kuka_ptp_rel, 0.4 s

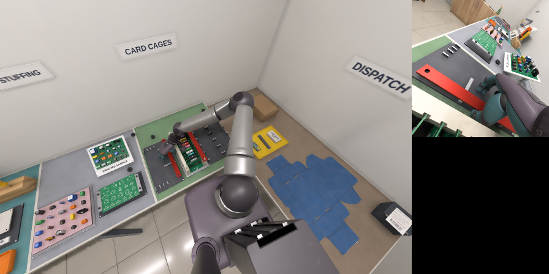R joints 28 81 58 100 -49 29 -59, 443 218 20, 0 0 -100, -15 99 0, 44, tips 15 18 125, 24 77 126, 6 77 126, -10 40 66, -22 39 60. Torso joints 806. Base. Camera 9 130 823, 52 -19 -84, -34 -94 0

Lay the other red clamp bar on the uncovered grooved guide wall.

GRIP(31.9)
SET_thumb({thumb_x -0.1, thumb_y 4.6, thumb_z 0.0})
SET_index({index_x 0.0, index_y -6.8, index_z 0.1})
SET_middle({middle_x -0.1, middle_y -7.7, middle_z 0.1})
